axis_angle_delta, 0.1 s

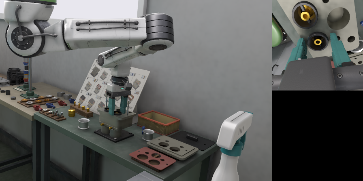R 727 6 923, 0 0 -100, 98 -20 0, 49. Base. Camera -104 -782 1306, 75 62 -24, 65 -75 8

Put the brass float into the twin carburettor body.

position: -0.3 0.1 2.2
base: 0.0 0.0 0.0
